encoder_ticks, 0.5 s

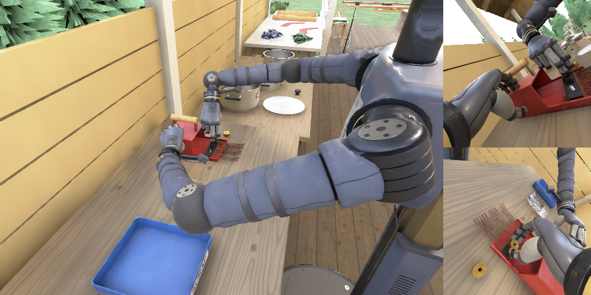R joints 69 34 -76 61 113 -83 -94, 563 -184 43, 0 3 -100, -41 91 2, 18, tips 16 30 124, 24 62 125, 6 63 125, -10 42 56, -22 42 51. L joints 64 21 -91 64 22 19 46, 651 -67 67, 35 -63 -69, -32 61 -72, 48, tips 15 -15 124, 21 -78 126, 5 -78 125, -12 -79 122, -28 -81 109. Torso joints 736. Base. Camera 157 630 628, 35 -74 -57, -91 -42 0
2830,2437,1182,2742,3330,1103,982,18,16,30,124,24,62,125,6,63,125,-10,42,56,-22,42,51,2773,2288,1011,2782,2293,2266,2572,48,15,-15,124,21,-78,126,5,-78,125,-12,-79,122,-28,-81,109,736,0,0,2048

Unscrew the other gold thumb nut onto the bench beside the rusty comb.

2835,2416,1180,2707,3331,1075,953,3,14,36,122,23,57,123,6,60,124,-10,42,56,-21,41,51,2776,2280,989,2764,2291,2265,2587,33,15,-15,124,21,-77,126,5,-58,121,-12,-79,122,-28,-81,109,736,0,0,2048
